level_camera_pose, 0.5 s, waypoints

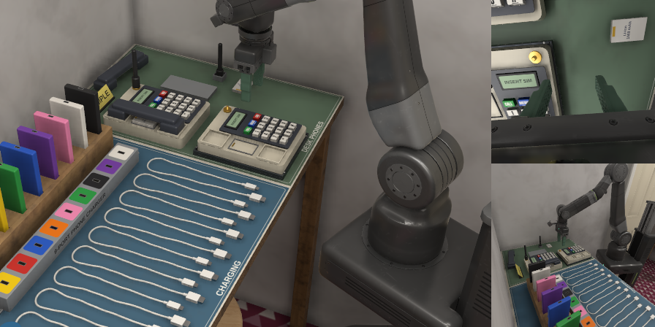R 46 944 1439, 0 100 0, 38 1 92, 60. Base. Camera 1013, 2 63 78, 100 -3 0
R511736610500600500538501592060 B500500500

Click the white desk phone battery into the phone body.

R507744635500600500538500592060
